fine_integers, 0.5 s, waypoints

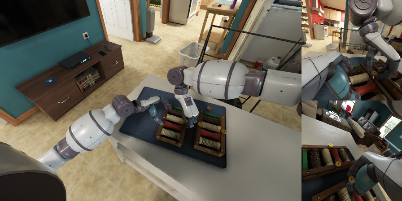R 589 -13 872, 0 0 -100, -75 -66 0, 15, tips 22 39 153, 34 75 155, 9 75 154. L 584 105 869, 2 -67 -74, -99 8 -9, 84, tips 21 -6 153, 34 -110 155, 9 -110 154. Camera 170 28 1472, 61 23 -76, 36 -93 0
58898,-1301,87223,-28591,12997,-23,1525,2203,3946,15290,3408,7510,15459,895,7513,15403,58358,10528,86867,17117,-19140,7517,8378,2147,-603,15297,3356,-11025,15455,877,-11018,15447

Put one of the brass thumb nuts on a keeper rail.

58776,-1406,86993,-28586,13011,-144,53,2257,5114,14975,3275,6840,15252,874,6952,15187,58409,10613,85334,17127,-19137,7533,8375,2147,-590,15295,3353,-11098,15455,877,-10979,15461
